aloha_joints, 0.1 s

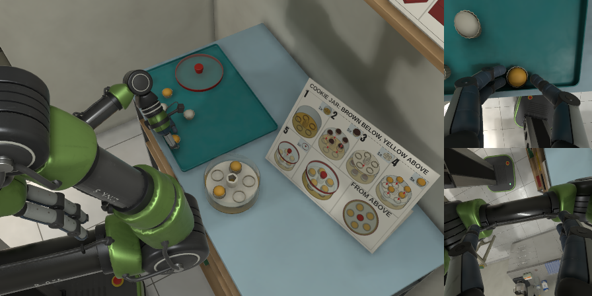R joints -5 79 126 -4 115 2, 276 -197 1496, 0 0 -100, 100 0 0, 126, tips 0 -75 146, 12 74 147, -12 74 147. L joints 33 -2 101 43 -100 68, 463 363 850, 28 5 -96, 17 -99 0, 40, tips 0 29 146, 12 -28 147, -12 -28 147. Torso joints 685. Base. Camera 501 -460 2037, 8 54 -84, 99 -17 -2
[0.579, -0.040, 1.764, 0.754, -1.739, 1.185, 0.32, 0.000, 0.029, 0.146, 0.012, -0.028, 0.147, -0.012, -0.028, 0.147, -0.089, 1.383, 2.198, -0.063, 2.004, 0.042, 1.00, 0.000, -0.075, 0.146, 0.012, 0.074, 0.147, -0.012, 0.074, 0.147, 0.685, 0.000, 0.000, 0.000]

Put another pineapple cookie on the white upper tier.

[0.578, -0.043, 1.750, 0.751, -1.724, 1.173, 0.24, 0.000, 0.024, 0.146, 0.012, -0.022, 0.147, -0.012, -0.023, 0.147, -0.089, 1.383, 2.198, -0.063, 2.004, 0.042, 1.00, 0.000, -0.075, 0.146, 0.012, 0.074, 0.147, -0.012, 0.074, 0.147, 0.685, 0.000, 0.000, 0.000]
